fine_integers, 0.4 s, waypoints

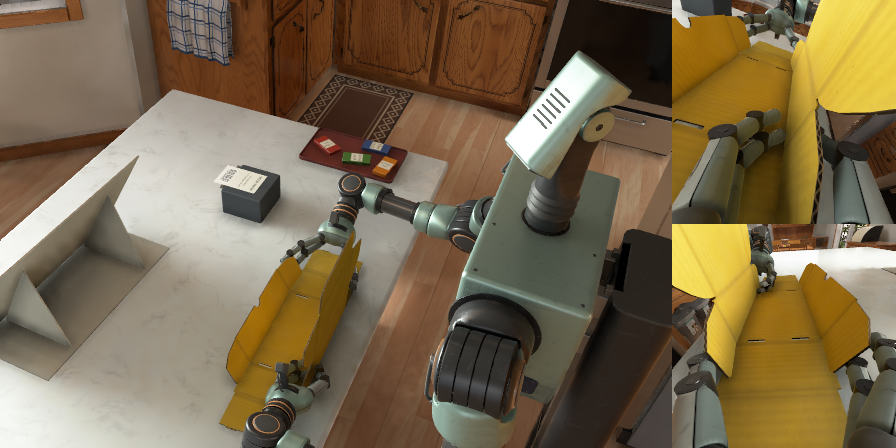R 475 -183 953, -7 94 -34, 100 7 0, 126, tips 0 -79 143, 12 90 136, -12 73 147. L 389 56 944, 7 -93 -36, -96 -16 25, 9, tips 0 18 145, 12 -11 146, -12 -5 143. Base. Camera 58 787 2073, 27 -69 -67, -91 -41 4
47538,-18274,95287,-13985,-15061,-9794,12610,0,-7897,14288,1151,9014,13621,-1152,7255,14708,38917,5640,94362,16719,-11858,8930,889,0,1815,14538,1152,-1099,14586,-1152,-468,14330,0,0,0

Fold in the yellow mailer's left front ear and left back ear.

47586,-17724,95363,-13993,-15043,-9795,12610,0,-7668,14405,1152,8732,13734,-1152,6738,14878,38946,5524,93714,16743,-11720,8828,786,0,1464,14433,1151,-1058,14539,-1152,-1142,14604,4,-6,2
